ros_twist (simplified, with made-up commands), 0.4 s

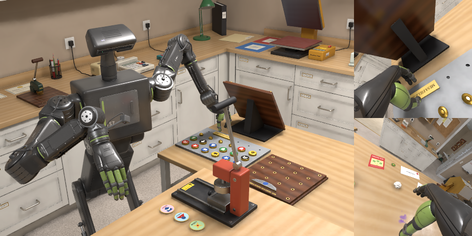R 504 -204 1115, 0 0 -100, 100 0 0, 96, tips 15 -12 123, 21 106 124, 4 106 125, -13 107 122, -28 104 102. L -61 638 865, 1 0 -100, 25 -97 1, 39, tips 15 -20 124, 24 -73 125, 6 -74 125, -10 -40 66, -22 -39 59. Base. Camera 1567 -608 1822, -79 47 -40, 52 85 -4

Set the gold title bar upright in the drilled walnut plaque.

right_twist: {linear: {x: 0.000, y: 0.000, z: 0.000}, angular: {x: 0.00, y: 0.00, z: 0.00}}
right_gripper: {position: 0.096}
right_thumb: {thumb_x: 0.000, thumb_y: 0.000, thumb_z: 0.000}
right_index: {index_x: 0.000, index_y: 0.000, index_z: 0.000}
right_middle: {middle_x: 0.000, middle_y: 0.000, middle_z: 0.000}
right_ring: {ring_x: 0.000, ring_y: 0.000, ring_z: 0.000}
right_little: {little_x: 0.000, little_y: 0.000, little_z: 0.000}
left_twist: {linear: {x: -0.001, y: -0.003, z: -0.034}, angular: {x: 0.00, y: 0.00, z: -0.01}}
left_gripper: {position: 0.039}
left_thumb: {thumb_x: 0.000, thumb_y: 0.000, thumb_z: 0.000}
left_index: {index_x: 0.000, index_y: 0.000, index_z: 0.000}
left_middle: {middle_x: 0.000, middle_y: 0.000, middle_z: 0.000}
left_ring: {ring_x: 0.000, ring_y: 0.000, ring_z: 0.000}
left_little: {little_x: 0.000, little_y: 0.000, little_z: 0.000}
cmd_vel: {linear: {x: 0.000, y: 0.000}, angular: {z: 0.000}}
